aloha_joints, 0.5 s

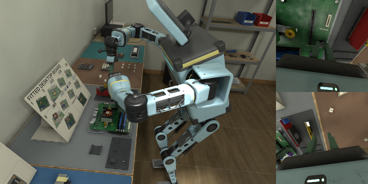R joints 122 55 -97 111 -87 88 -113, 473 -275 131, 0 0 -100, -21 -98 0, 36. L joints 108 17 -95 98 87 -75 -111, 447 -11 39, -6 -18 -98, -19 -96 18, 18. Torso joints 417. Base. Camera 492 896 764, -15 -81 -57, -99 14 7
[1.877, 0.301, -1.654, 1.704, 1.514, -1.303, -1.942, 0.16, 2.134, 0.968, -1.684, 1.931, -1.514, 1.533, -1.975, 0.33, 0.417, 0.000, 0.000, 0.000]

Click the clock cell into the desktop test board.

[1.884, 0.303, -1.646, 1.708, 1.524, -1.312, -1.941, 0.00, 2.135, 0.967, -1.684, 1.930, -1.513, 1.533, -1.975, 0.33, 0.417, 0.000, 0.000, 0.000]
